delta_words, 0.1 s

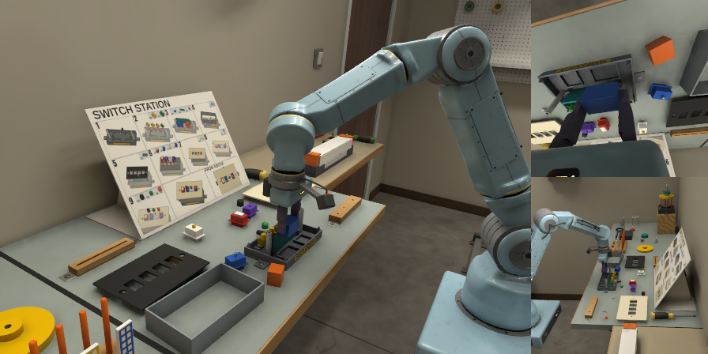R 52 357 698, -1 100 1, -51 0 -86, 45. Camera 437, 2 34 94, 100 -5 0

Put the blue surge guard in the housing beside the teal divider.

R right 6 down 33 tipaway 0 close 9
